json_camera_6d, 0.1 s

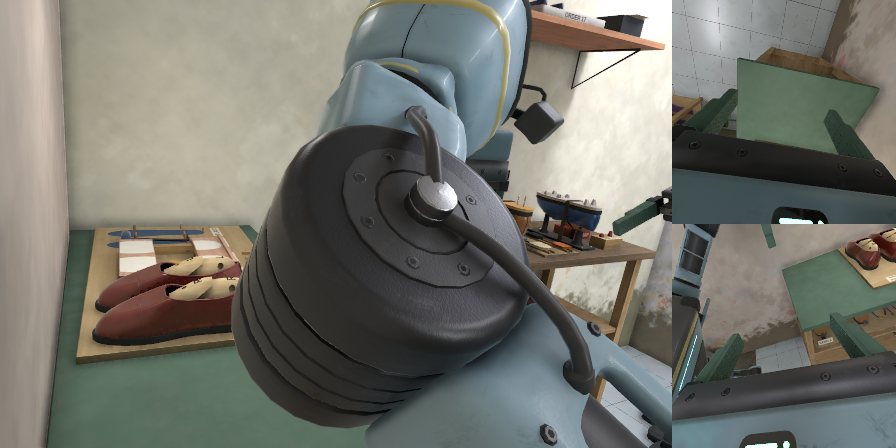R 422 17 608, -88 40 -26, -37 -23 90, 110. L 93 25 463, -11 96 26, -90 2 -43, 110. Base. Camera 423, 11 -96 -26
{"right": {"position": [0.422, 0.017, 0.608], "rotation": [-0.304, -0.886, -0.351, -0.370, -0.230, 0.900], "gripper": 0.110}, "left": {"position": [0.093, 0.025, 0.463], "rotation": [0.420, 0.283, -0.862, -0.901, 0.020, -0.433], "gripper": 0.110}, "base": [0.000, 0.000, 0.000]}

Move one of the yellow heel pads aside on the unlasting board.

{"right": {"position": [0.423, 0.017, 0.608], "rotation": [-0.303, -0.886, -0.350, -0.370, -0.230, 0.900], "gripper": 0.110}, "left": {"position": [0.093, 0.025, 0.464], "rotation": [0.420, 0.282, -0.862, -0.901, 0.019, -0.433], "gripper": 0.110}, "base": [0.018, -0.019, 0.038]}
